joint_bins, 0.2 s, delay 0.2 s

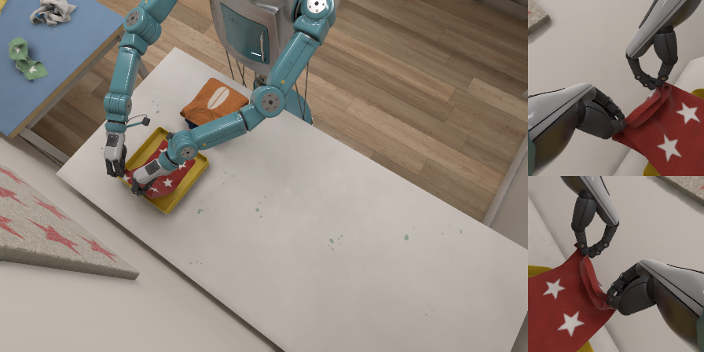R joints 78 8 -73 37 60 -19 4, 769 -60 148, 44 16 -88, 77 44 46, 0, tips 17 43 122, 22 56 125, 4 53 124. L joints 73 6 -56 44 31 -28 19, 768 54 161, 46 -13 -88, -81 34 -47, 0, tips 16 -43 123, 21 -56 125, 5 -54 124. Torso joints 308. Base. Camera 793 607 1196, -26 -24 -94, -58 81 -5

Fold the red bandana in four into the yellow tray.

128 126 128 123 134 131 119 0 128 128 128 128 128 128 128 128 128 130 126 127 122 133 131 124 0 128 128 128 128 128 128 128 128 128 128 128 128 128
